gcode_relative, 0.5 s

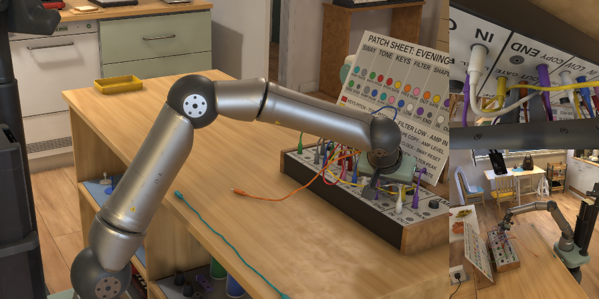R 674 -111 84, 56 35 -75, -53 85 0, 11. Base. Camera -234 -982 677, 45 80 -39, 87 -49 0

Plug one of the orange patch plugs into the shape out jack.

G91 G1 X-1.1 Y-0.1 Z6.3 A0.0 B0.3 C0.0 S25.6
